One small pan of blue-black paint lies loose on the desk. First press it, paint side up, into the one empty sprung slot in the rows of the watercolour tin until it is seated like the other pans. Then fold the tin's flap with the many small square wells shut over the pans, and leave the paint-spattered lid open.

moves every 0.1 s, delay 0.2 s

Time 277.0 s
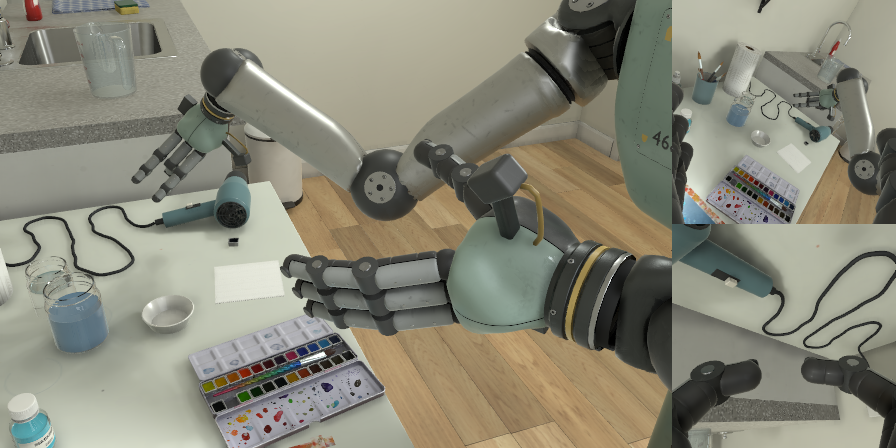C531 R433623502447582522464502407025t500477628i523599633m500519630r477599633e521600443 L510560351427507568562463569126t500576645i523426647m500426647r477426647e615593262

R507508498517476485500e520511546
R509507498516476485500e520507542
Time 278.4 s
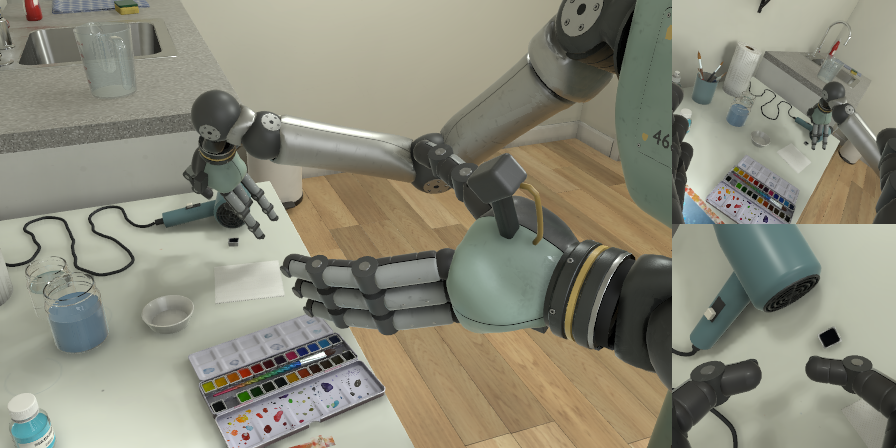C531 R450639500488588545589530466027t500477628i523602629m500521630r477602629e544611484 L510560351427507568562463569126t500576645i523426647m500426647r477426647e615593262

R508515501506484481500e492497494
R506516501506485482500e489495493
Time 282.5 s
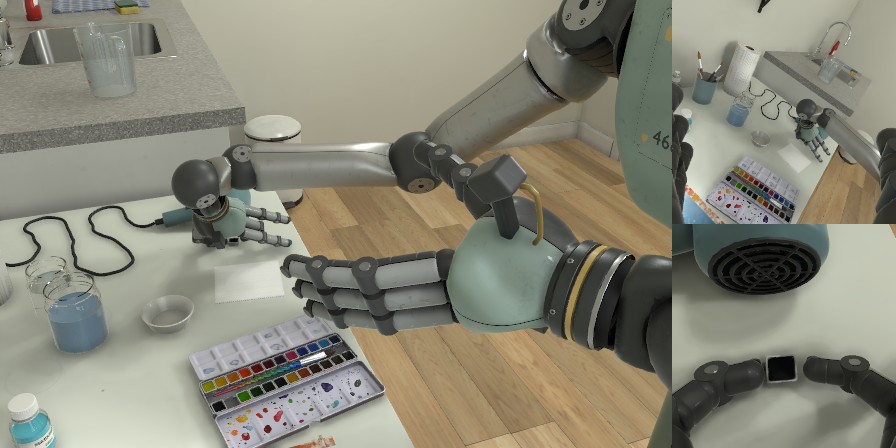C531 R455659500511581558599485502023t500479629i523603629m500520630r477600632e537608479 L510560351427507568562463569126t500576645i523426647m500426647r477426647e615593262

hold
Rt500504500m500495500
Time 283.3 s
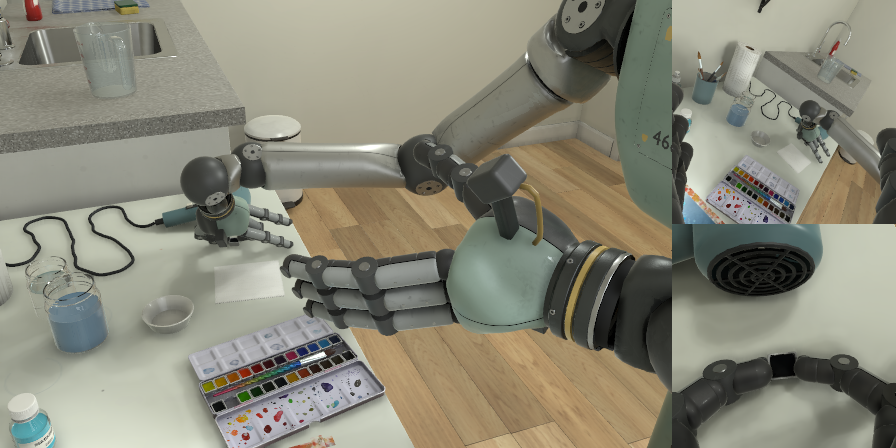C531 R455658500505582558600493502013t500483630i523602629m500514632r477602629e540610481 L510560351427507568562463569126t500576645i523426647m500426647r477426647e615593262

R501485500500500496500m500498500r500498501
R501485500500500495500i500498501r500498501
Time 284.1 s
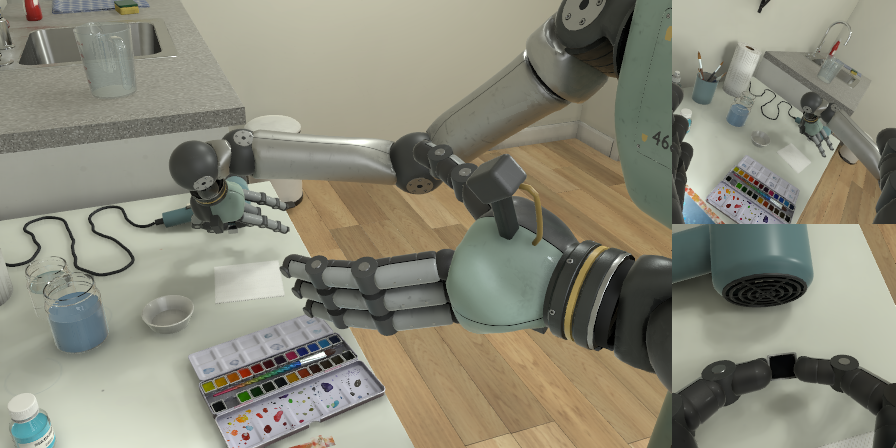C531 R455651500511581558599485502014t500483629i523599632m500514631r477596634e537608478 L510560351427507568562463569126t500576645i523426647m500426647r477426647e615593262

R502498499500495500500i500501499
R503497497501490500500
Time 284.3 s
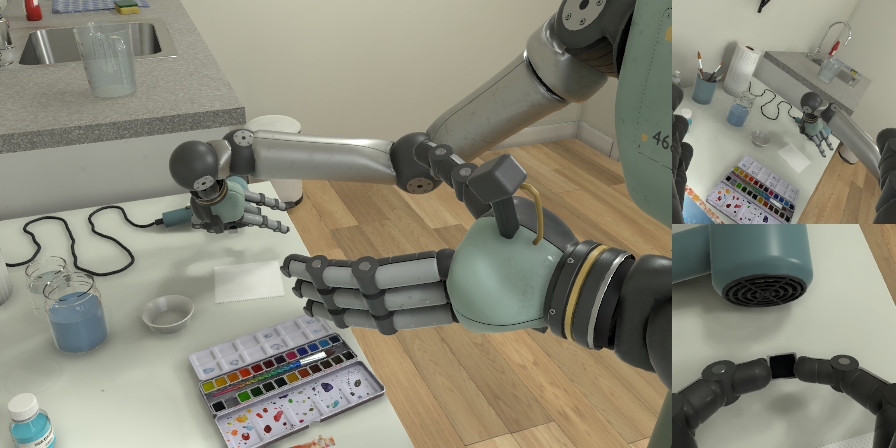C531 R455651500511581558599485502014t500483629i523597634m500514631r477596634e537608478 L510560351427507568562463569126t500576645i523426647m500426647r477426647e615593262

R503496494502485500500
R503496492502482501500i500499500
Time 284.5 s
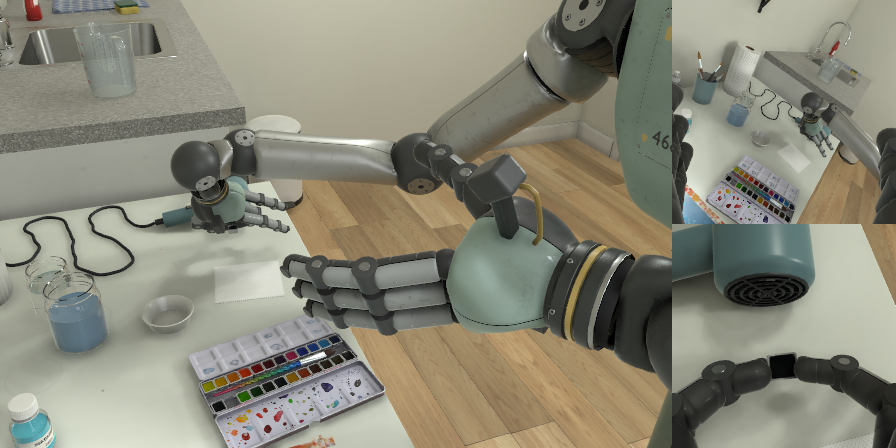C531 R455651500509581558599485506013t500483629i523597634m500514631r477596634e538609479 L510560351427507568562463569126t500576645i523426647m500426647r477426647e615593262

R502496490501482501500e512508501
R503496488501482500500e510508499
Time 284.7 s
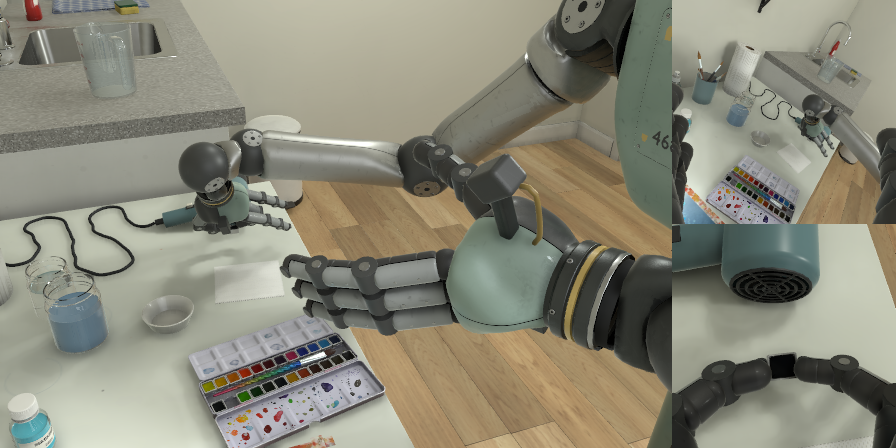C531 R455651499503580560598485516013t500483629i523598633m500514631r477596634e540610480 L510560351427507568562463569126t500576645i523426647m500426647r477426647e615593262

R503497487501482500500e512507501
R504497485501481501500e513507503
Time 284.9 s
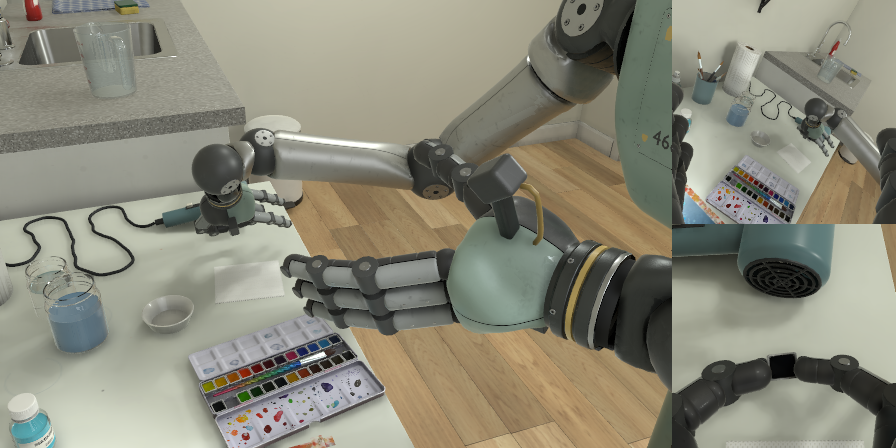C531 R456650497493580560594486529013t500483629i523596634m500514631r477596634e544612481 L510560351427507568562463569126t500576645i523426647m500426647r477426647e615593262

R504496483501482501500e511506501
R504497481501482501500e511506501
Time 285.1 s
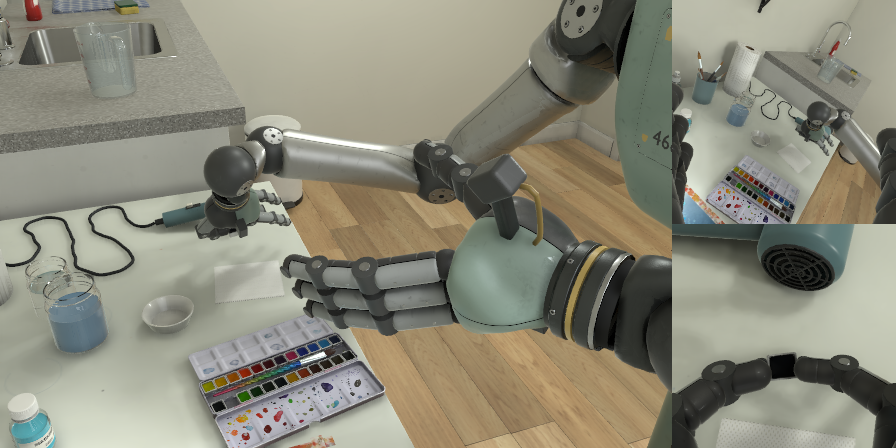C531 R456650494485579559589485542014t500483629i523596634m500514631r477596634e547614481 L510560351427507568562463569126t500576645i523426647m500426647r477426647e615593262

R504497479501481500500e509505500
R504497478500482500500e508504499
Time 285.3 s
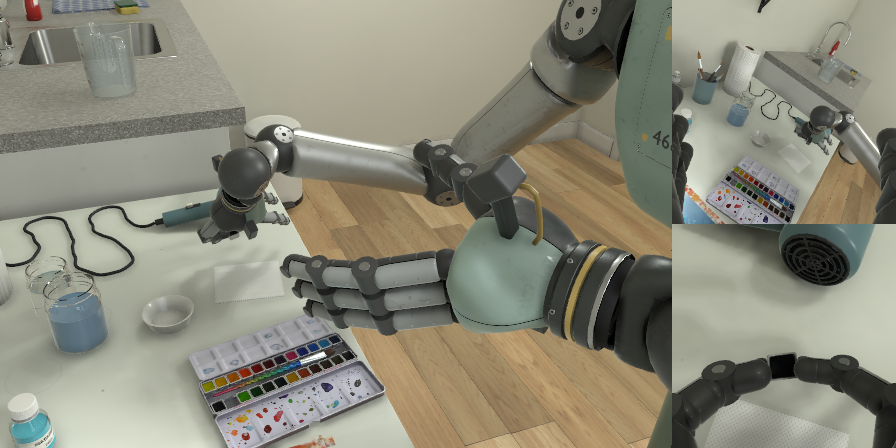C531 R456649490476578557583486554014t500483629i523596634m500514631r477596634e550616481 L510560351427507568562463569126t500576645i523426647m500426647r477426647e615593262

R504497476500482501500e507503502
R505498474500482501500e507502505
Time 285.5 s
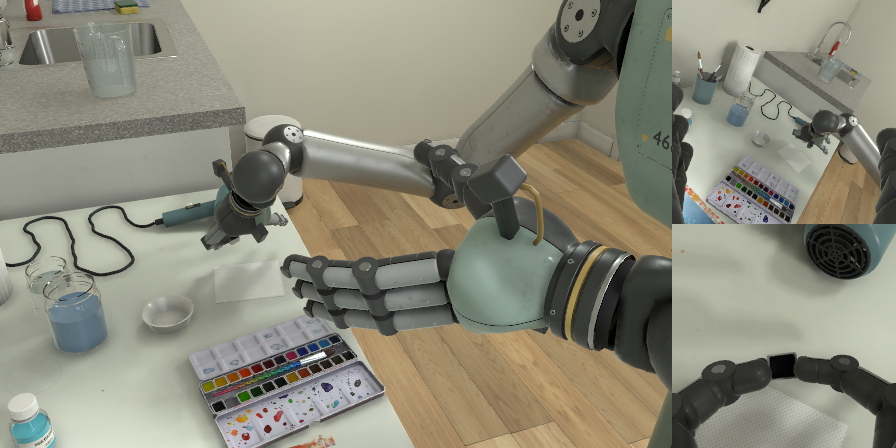C531 R457649485468578554574485565014t500483629i523596634m500514631r477596634e552617481 L510560351427507568562463569126t500576645i523426647m500426647r477426647e615593262

R505497472500482500500e507501507
R505497470500482500500e505499508
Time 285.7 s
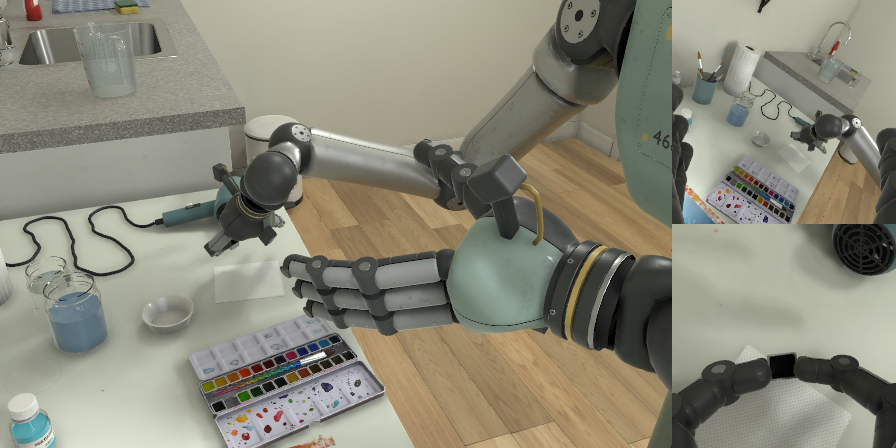C531 R457648480460578549565486575014t500483629i523596634m500514631r477596634e554618482 L510560351427507568562463569126t500576645i523426647m500426647r477426647e615593263

R505498468500481500500e501496510
R505498465500481500500e499495511
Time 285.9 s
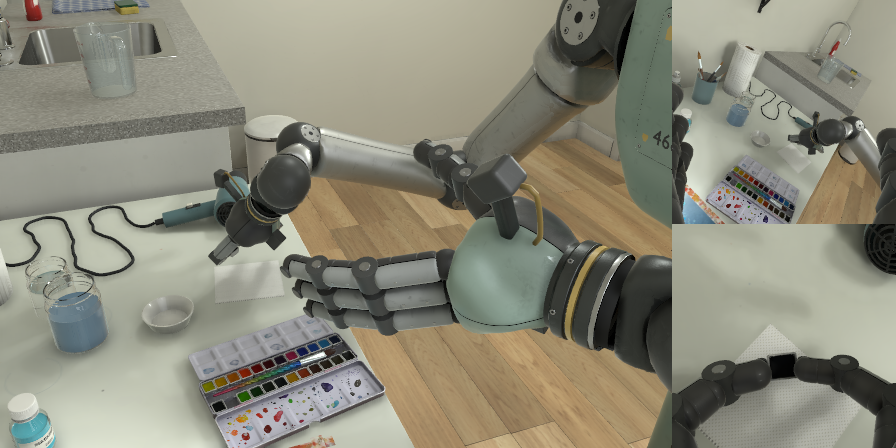C531 R458648474454577543554486583013t500483629i523596634m500514631r477596634e556618483 L510559351427507568562463569126t500576645i523426647m500426647r477426647e615593263

R505498464500482500500e496492513
R505499462500482500500e494490513
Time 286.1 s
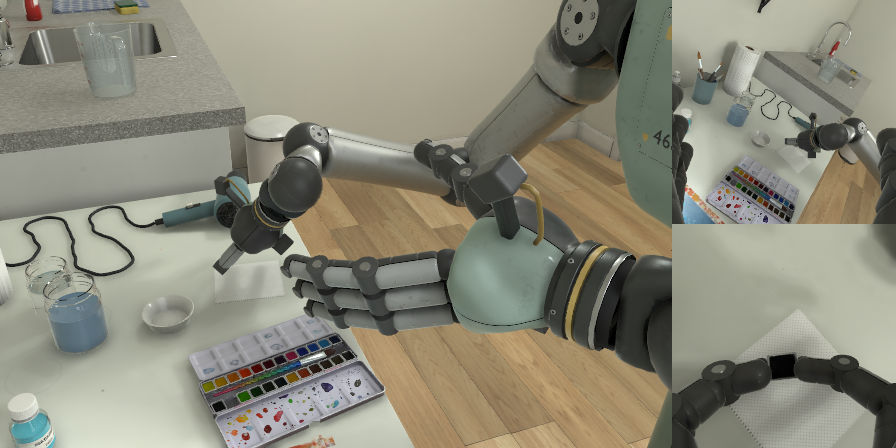C531 R459647467448577536542486590013t500483629i523596634m500514631r477596634e557617485 L510560351427507568562463569126t500576645i523426647m500426647r477426647e615593263

R506499459499481500500e490487514
R506499456499481500500e483482515
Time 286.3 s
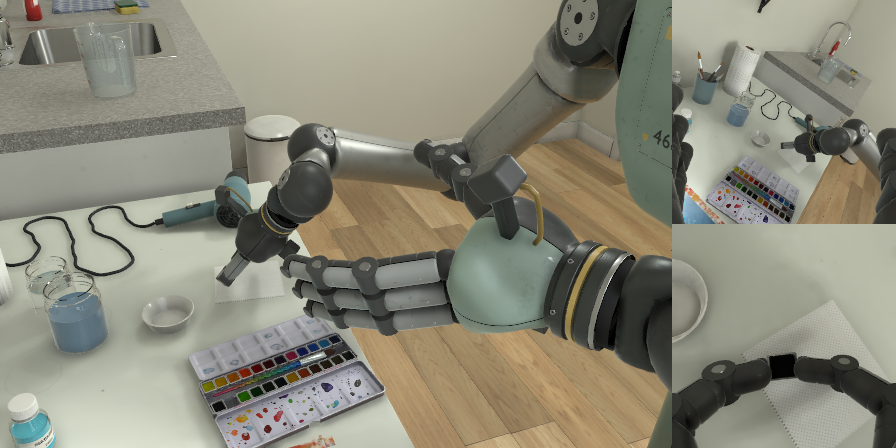C531 R460647459443577529529485595013t500483629i523596634m500514631r477596634e556616488 L510560351427507568562463569126t500576645i523426647m500426647r477426647e615593263

R506499455500481499500e475476515
R507500454500481499500e473472512
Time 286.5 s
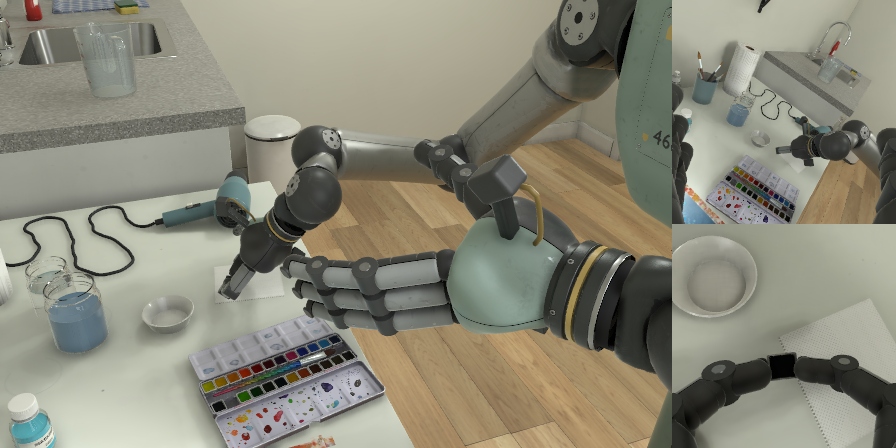C531 R461647449440577521515486598013t500483629i523596634m500514631r477596634e554613491 L510560351427507568562463569126t500576645i523426647m500426647r477426647e615593263

R508501453499482499500e473474507
R508502452499482498500e472477500
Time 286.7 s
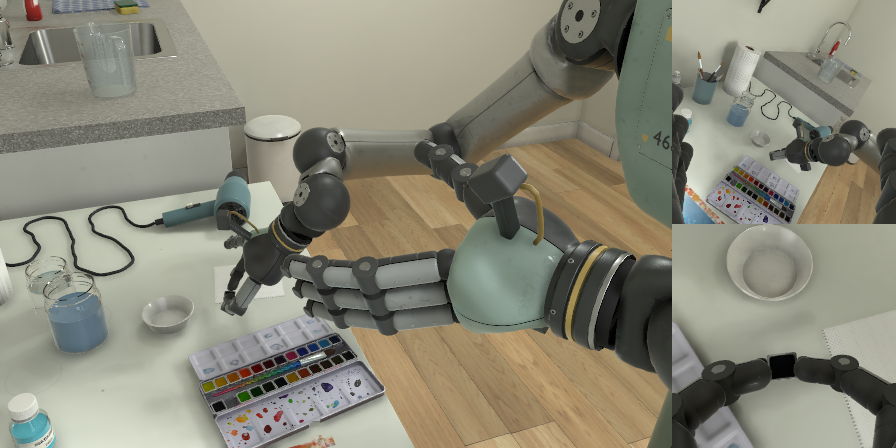C531 R462647439437577512501485599013t500483629i523596634m500514631r477596634e549608494 L510559351427507568562463569126t500576645i523426647m500426647r477426647e615593262

R508502451500481498500e472480494
R508503453500482498500e473481490
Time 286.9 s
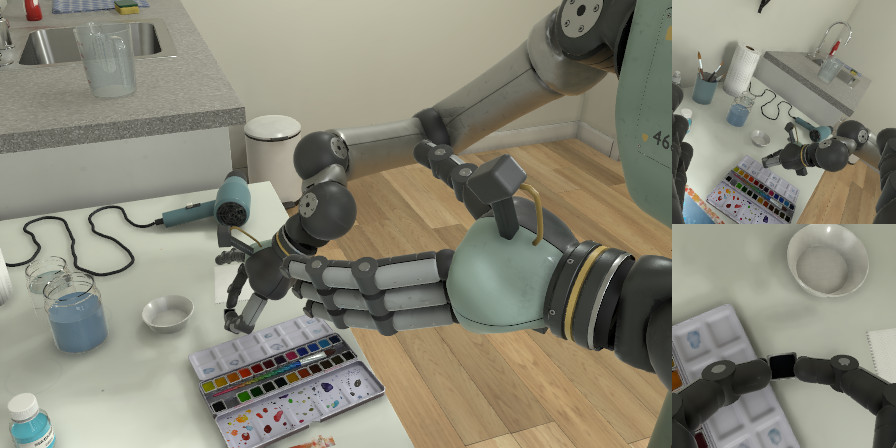C531 R464648429437577504488485598013t500483629i523596634m500514631r477596634e543602495 L510560351427507568562463569126t500576645i523426647m500426647r477426647e615593263

R508503458500484497500e475483488
R507503465500487497500e481489486
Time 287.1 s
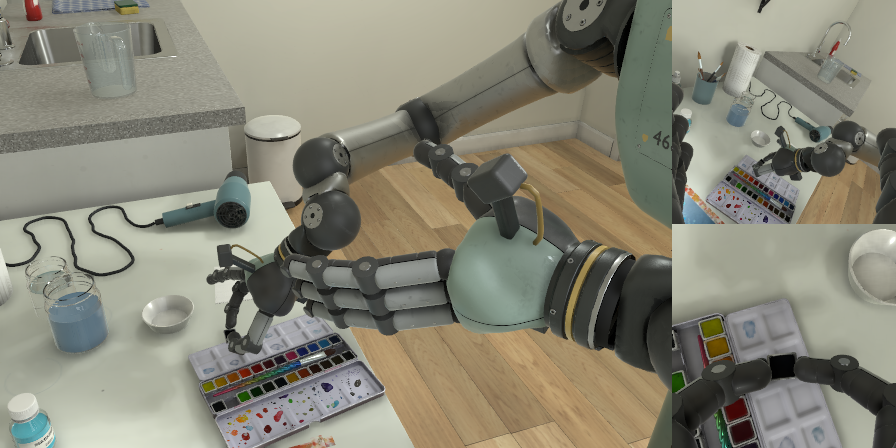C531 R465648418438578495474485595013t500483629i523596634m500514631r477596634e537598494 L510560351427507568562463569126t500576645i523426647m500426647r477426647e615593262

R507503473501490498500e486494488
R505503482501493499500e490495492
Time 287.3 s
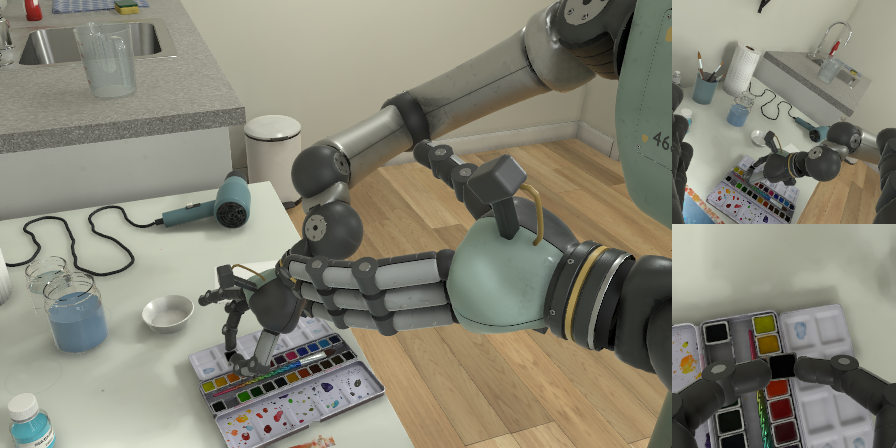C531 R467650408440580489462485591013t500483629i523596634m500514631r477596634e532595491 L510560351427507568562463569126t500576645i523426647m500426647r477426647e615593262

R503501490500496499500e493495496
hold
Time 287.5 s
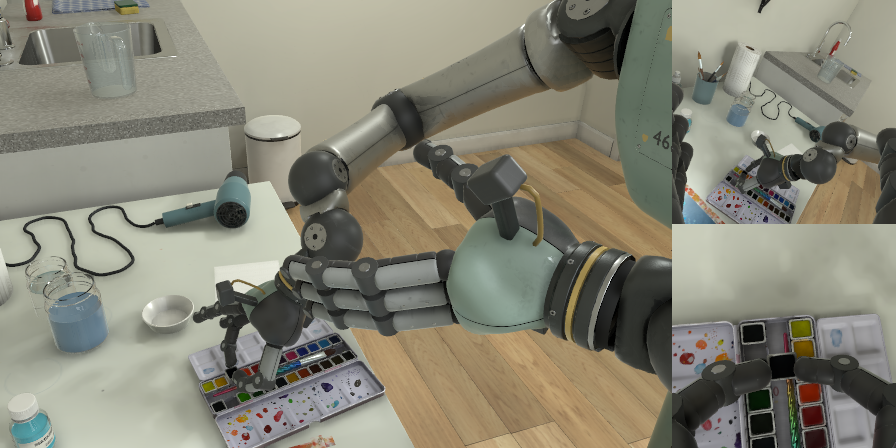C531 R468651402443581485455485588013t500483629i523596634m500514631r477596634e529593489 L510560351427507568562463569126t500576645i523426647m500426647r477426647e615593262

R501499500
hold
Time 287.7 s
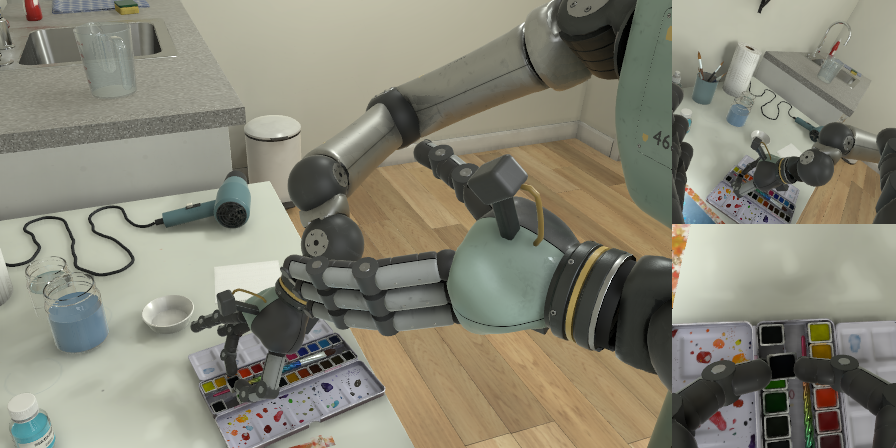C531 R469651400444581483452485587013t500483629i523596634m500514631r477596634e527592487 L510560351427507568562463569126t500576645i523426647m500426647r477426647e615593262

hold
R500501499
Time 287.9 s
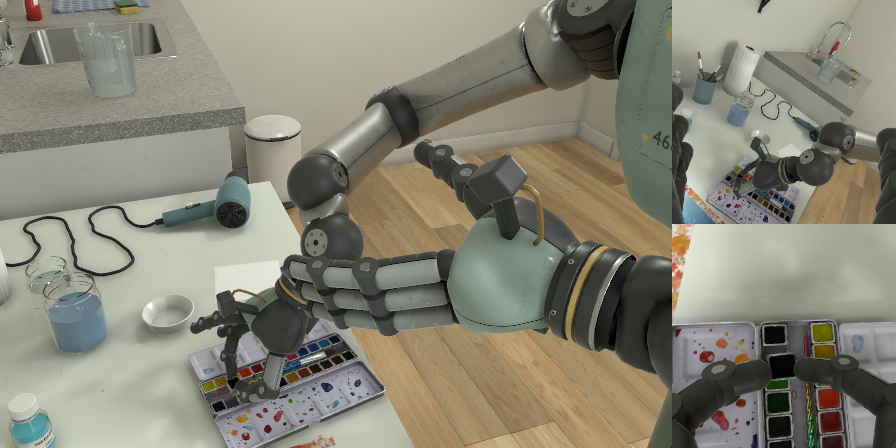C531 R469651400444581483452485587013t500483629i523596634m500514631r477596634e527592487 L510560351427507568562463569126t500576645i523426647m500426647r477426647e615593262

R499504499e497497499
R498506498e495495498
R497507498500501500500e495495497
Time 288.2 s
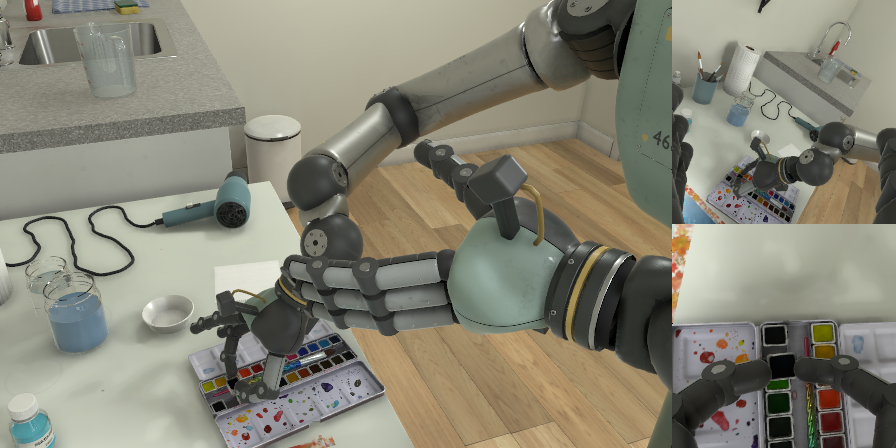C531 R469651399444581483452485587013t500483629i523596634m500514631r477596634e527592487 L510560351427507568562463569126t500576645i523426647m500426647r477426647e615593262

R499506498e496496498
R500503499e496496499
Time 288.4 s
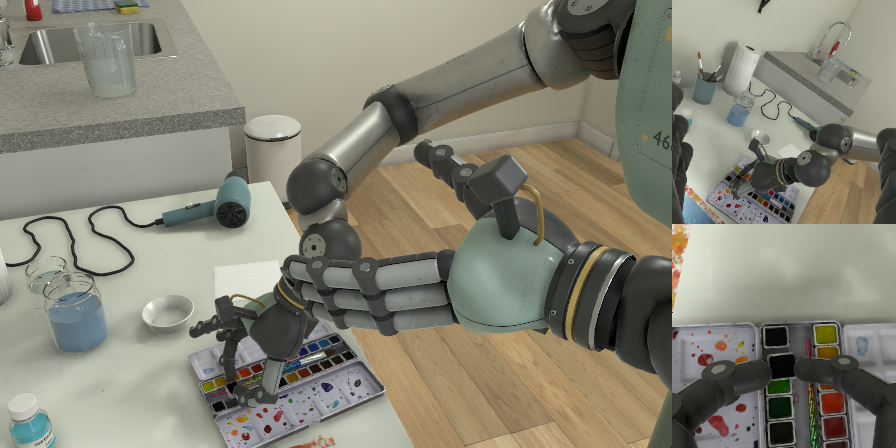C531 R468653399444581483452485587013t500483629i523596634m500514631r477596634e526591487 L510560351427507568562463569126t500576645i523426647m500426647r477426647e615593262

R501501500
hold
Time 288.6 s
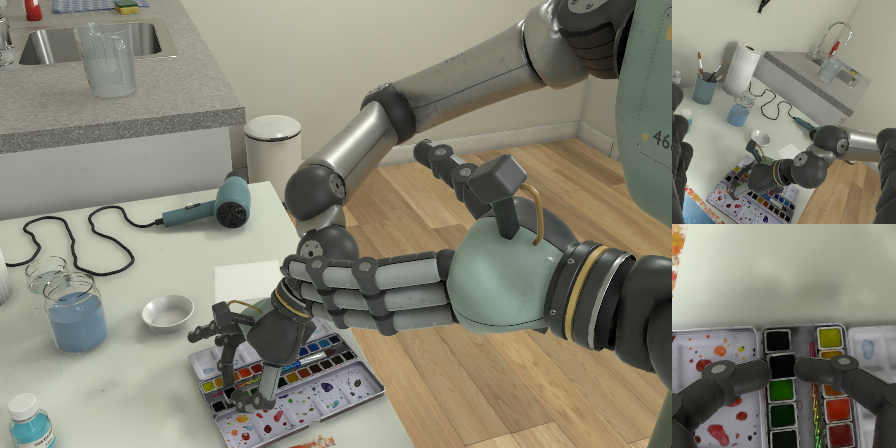C531 R468655398444581484453485587013t500483629i523596634m500514631r477596634e525590486 L510560351427507568562463569126t500576645i523426647m500426647r477426647e615593263

hold
hold
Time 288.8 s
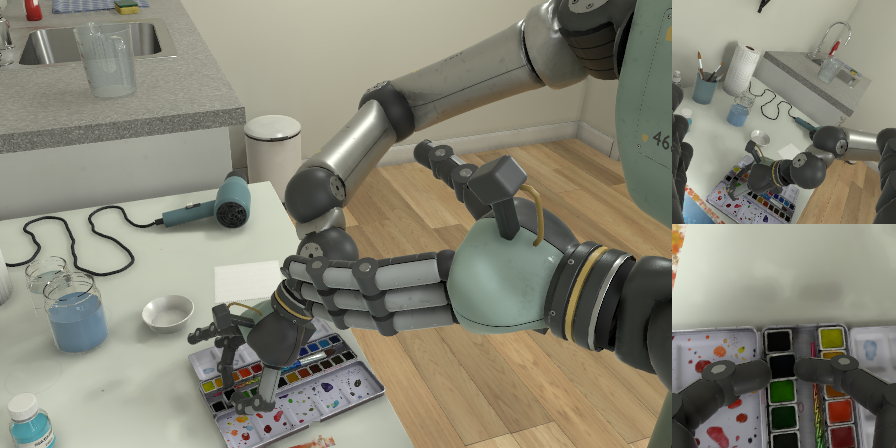C531 R467655398444581484453485587013t500483629i523596634m500514631r477596634e525590486 L510560351427507568562463569126t500576645i523426647m500426647r477426647e615593262

hold
Re497496500
R500501501
R500502501e496494500
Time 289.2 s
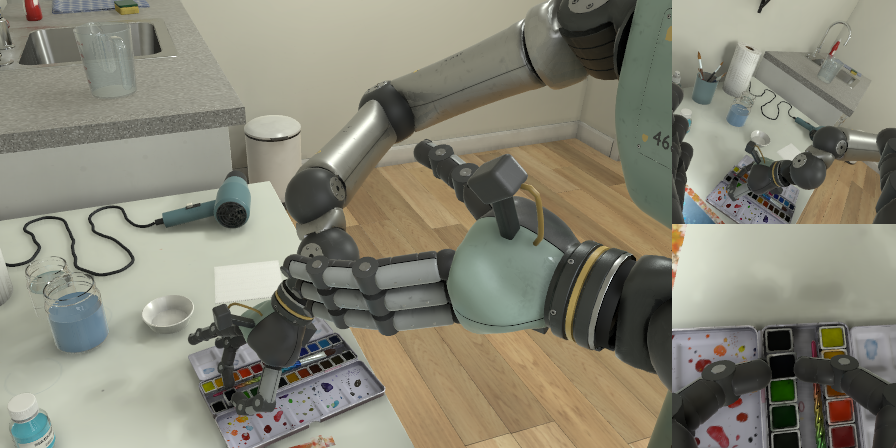C531 R468655398444581484453485587013t500483629i523596634m500514631r477596634e525590487 L510560351427507568562463569126t500576645i523426647m500426647r477426647e615593262

R501503500e496495500
R501502500
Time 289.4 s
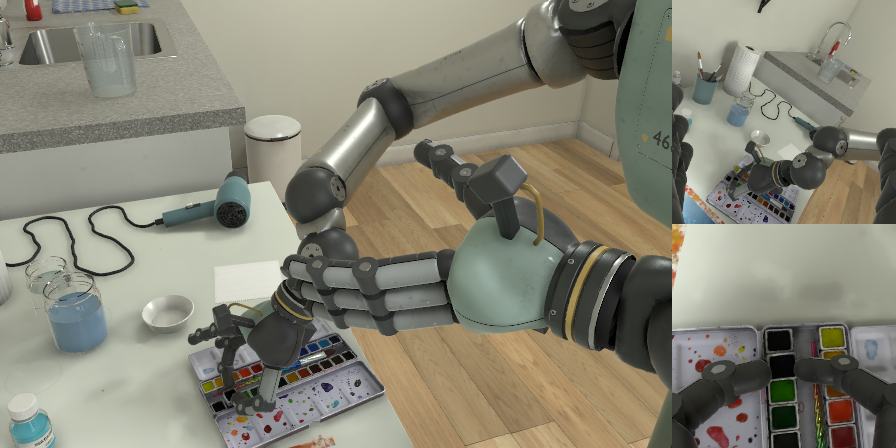C531 R467655398444581484453485587013t500483629i523596634m500514631r477596634e524588487 L510560351427507568562463569126t500576645i523426647m500426647r477426647e615593262

R501502500
R501503500e498497499
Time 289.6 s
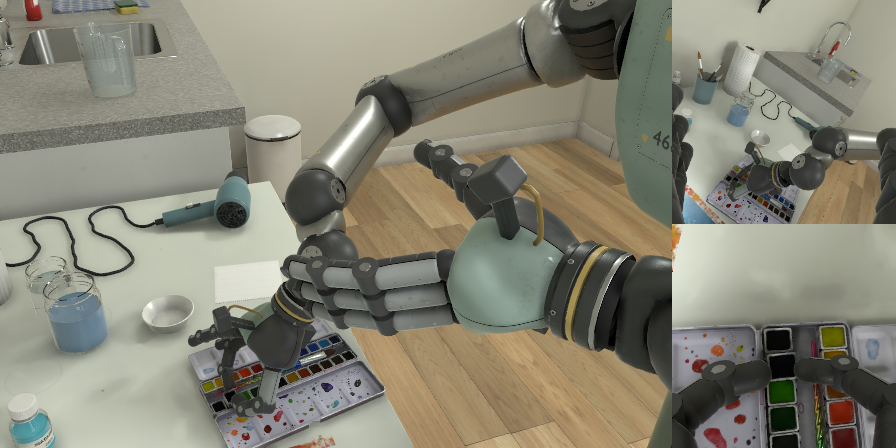C531 R467656398444581484453485587013t500483629i523596634m500514631r477596634e524587487 L510560351427507568562463569126t500576645i523426647m500426647r477426647e615593262

R501499500e499500499
hold
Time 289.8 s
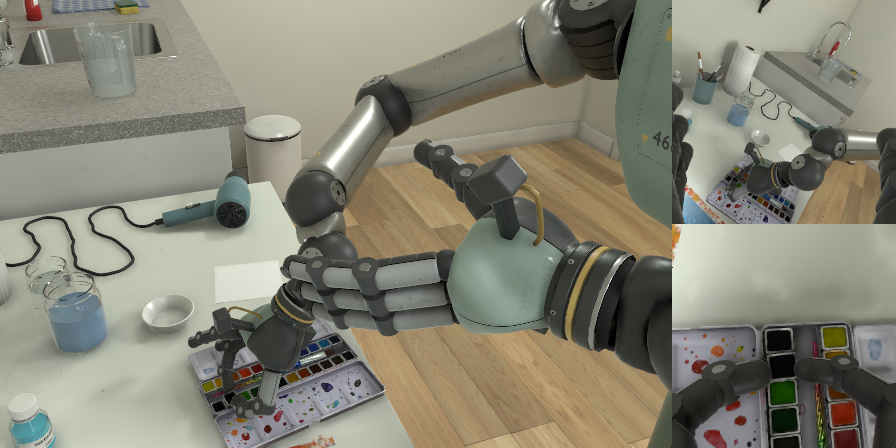C531 R467657398444581484453485587013t500483629i523596634m500514631r477596634e524587487 L510560351427507568562463569126t500576645i523426647m500426647r477426647e615593262

hold
hold
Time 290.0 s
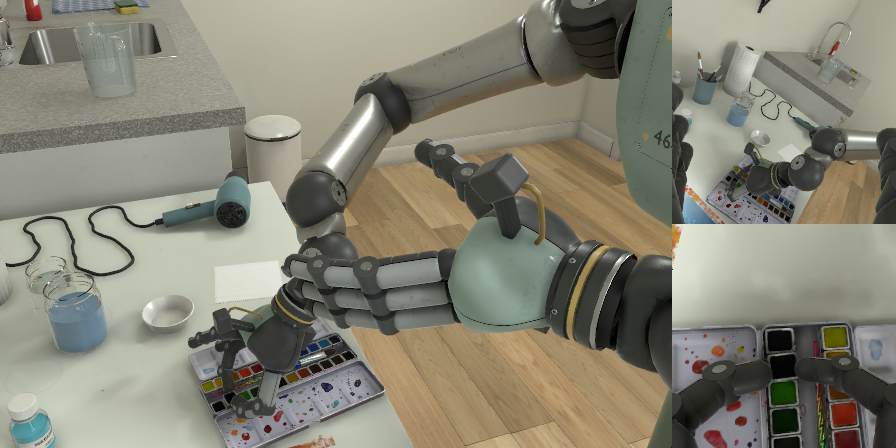C531 R467657398444581484453485587014t500483628i523596634m500514631r477596634e523587487 L510560351427506568562463569126t500576645i523426647m500426647r477426647e615593262

hold
hold
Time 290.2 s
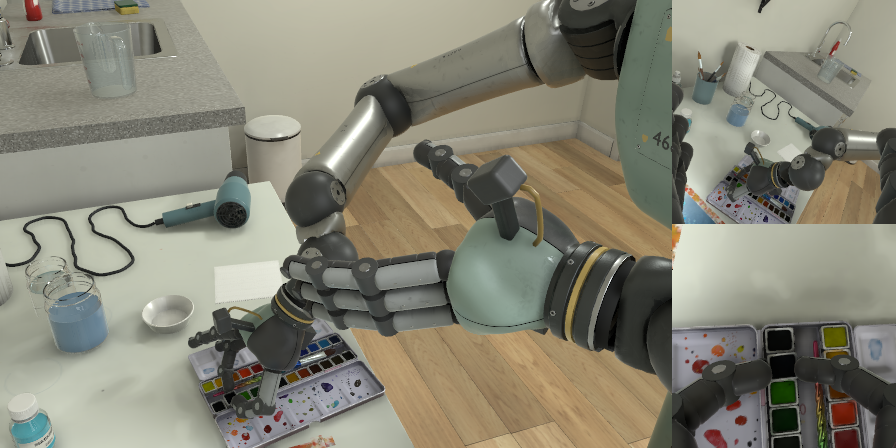C531 R467657398444581483453485587014t500483629i523596634m500514631r477596634e523587487 L510560351427507568562463569126t500576645i523426647m500426647r477426647e615593262

R501499501t500501500
Rt500501500m500499500
Rt500499500m500501500
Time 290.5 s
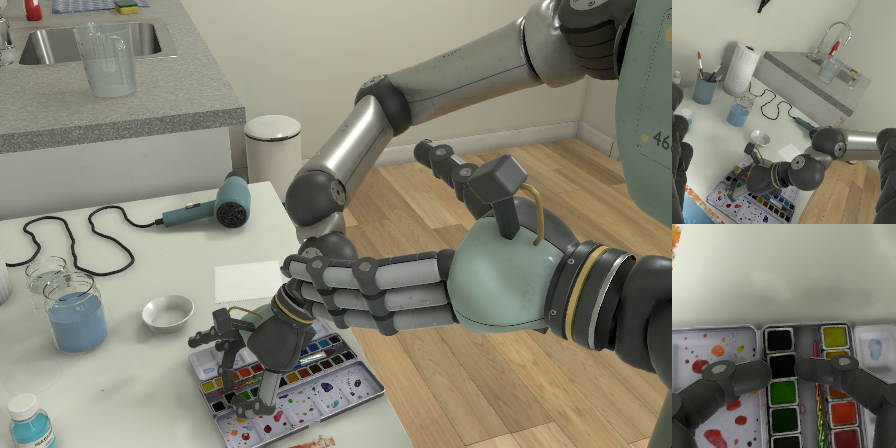C531 R467657398444581484453485587013t500483629i523596634m500514631r477596634e523587487 L510560351427506568562463569126t500576645i523426647m500426647r477426647e615593262

hold
Rt500498500m500502500
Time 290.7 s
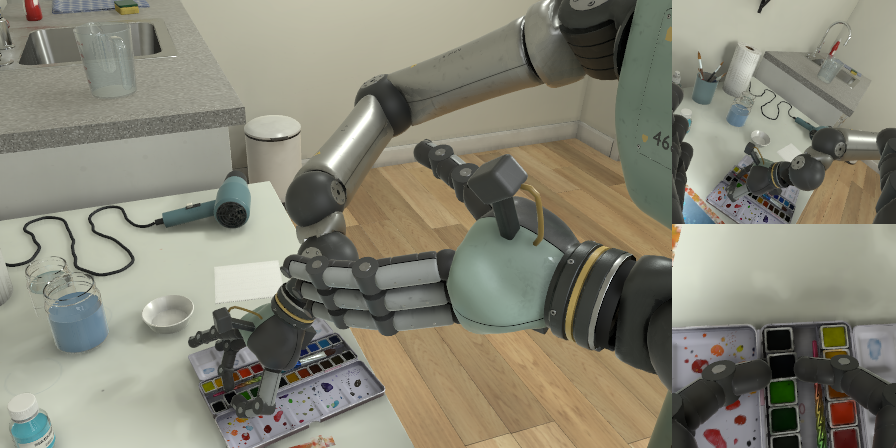C531 R467656399444581484453485587013t500483629i523596634m500514631r477596634e523587487 L510560351427507568562463569126t500576645i523426647m500426647r477426647e615593262

Rt500498500m500502500
Rt500497500m500502500
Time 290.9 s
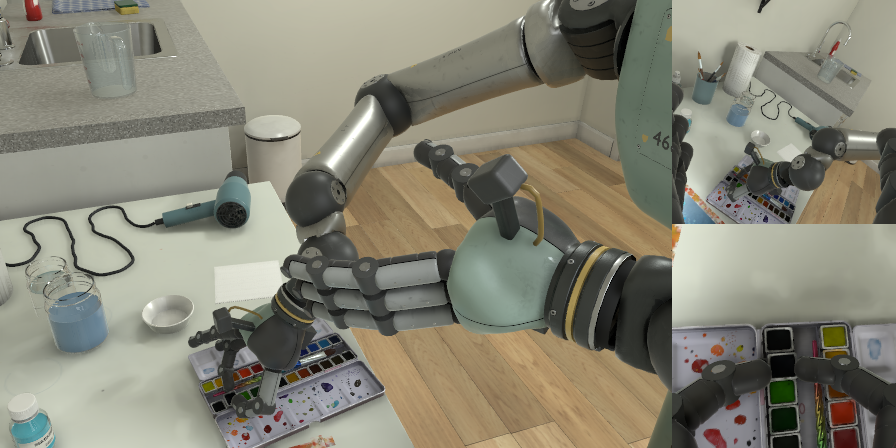C531 R467656399444581484453485587014t500483629i523596634m500515631r477596634e523587487 L510560351427507568562463569126t500576645i523426647m500426647r477426647e615593262

hold
Rm500501500
hold
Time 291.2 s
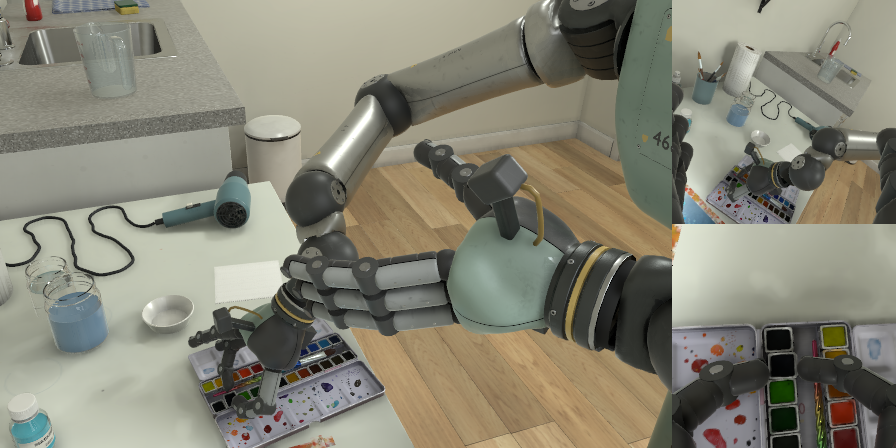C531 R467656399444581484453485587018t500481629i523596634m500516631r477596634e523587487 L510560351427507568562463569126t500576645i523426647m500426647r477426647e615593262

hold
R501495500
R501490499
R503485492497499499500t500501500i500502498m500501499r500502498
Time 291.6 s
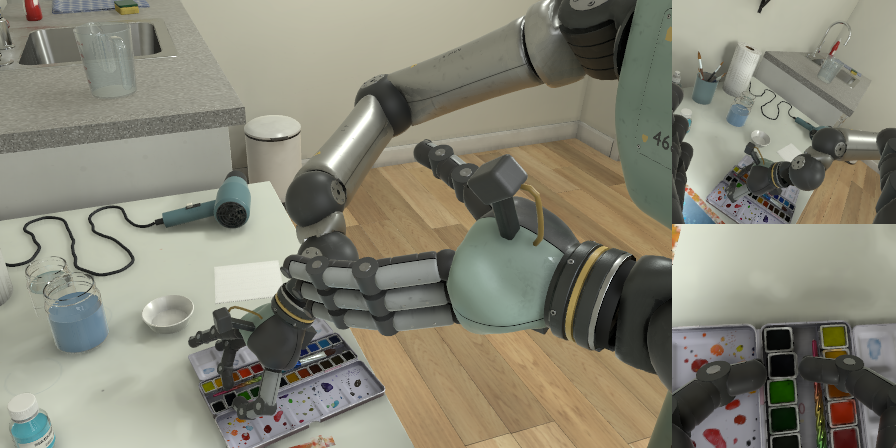C531 R467656399444581484453485587019t500480628i523596634m500517631r477596634e523587487 L510560351427507568562463569126t500576645i523426647m500426647r477426647e615593262

R507483485495498497500i500504497r500504497
R510484477493497496500i500505497
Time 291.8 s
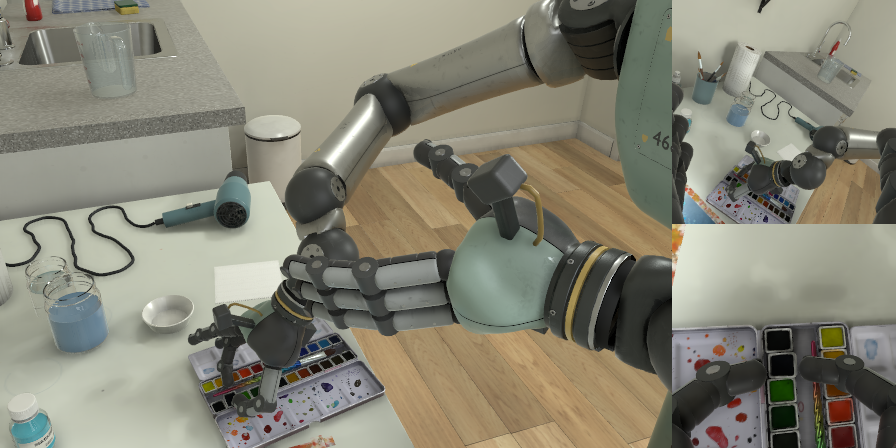C531 R467655398444581483453485587020t500480629i523596634m500517631r477596634e523587487 L510560351427507568562463569126t500576645i523426647m500426647r477426647e615593262

R511486471491496495500i500504497r500503498
R509489475492497496500i500502498r500503498
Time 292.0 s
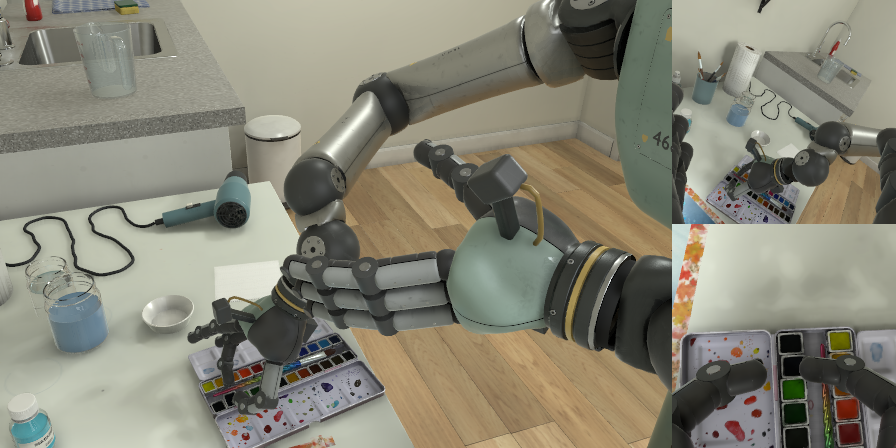C531 R469651395446582480452490587020t500480629i523598633m500517631r477597633e522586486 L510560351427507568562463569126t500576645i523426647m500426647r477426647e615593262

R507492483494498497500i500501499
R504496492
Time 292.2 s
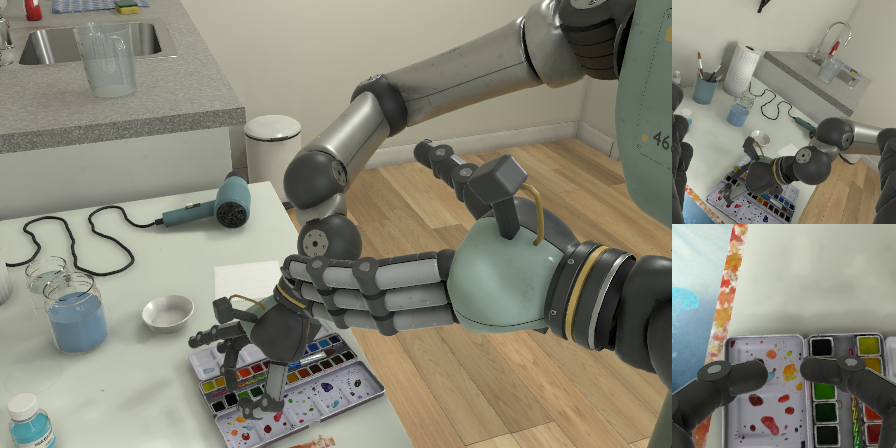C531 R471648389450582473449497586020t500481628i523601630m500518630r477600631e521586484 L510560351427507568562463569126t500576645i523426647m500426647r477426647e615593262

hold
hold
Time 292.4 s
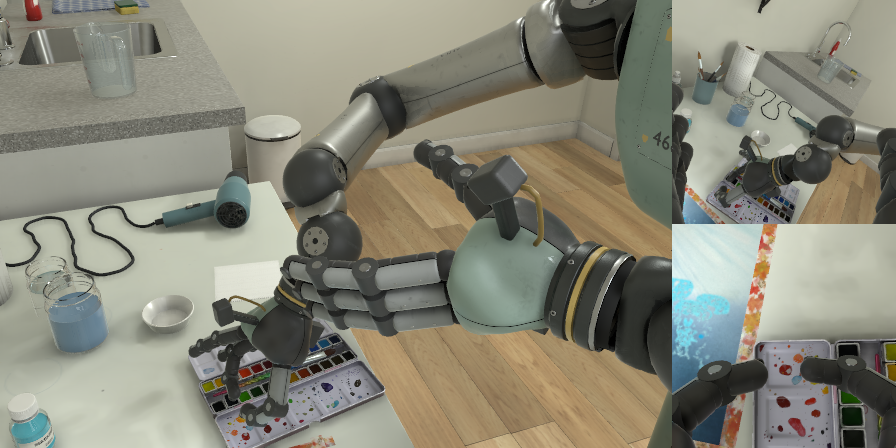C531 R473647384452582468448502585020t500481629i523601630m500518630r477602630e521587483 L510560351427507568562463569126t500576645i523426647m500426647r477426647e615593262

R501499501
R501499500
Rt500498503i500499501m500502503r500499501
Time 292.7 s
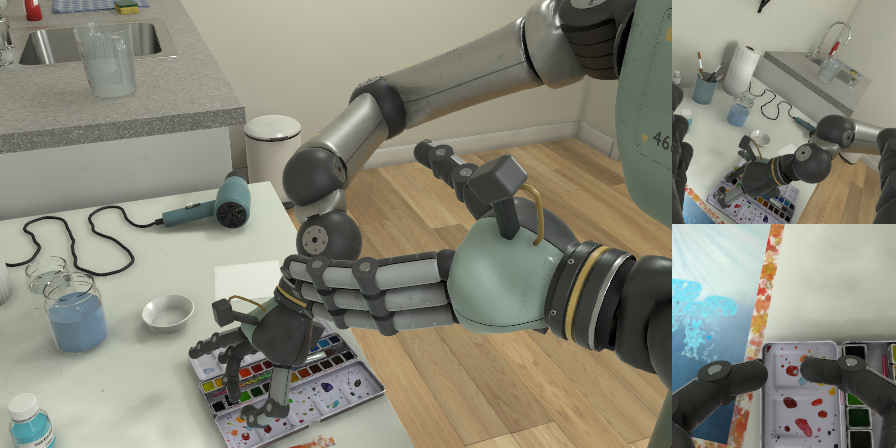C531 R473646384452582467447503585020t500481628i523602629m500518630r477602629e521587483 L510560351427507568562463569126t500576645i523426647m500426647r477426647e615593262

Rt500486512i500492506m500513511r500492506
Rt500468519i500482513m500534518r500483512
Rt500454515i500476515m500544514r500477515
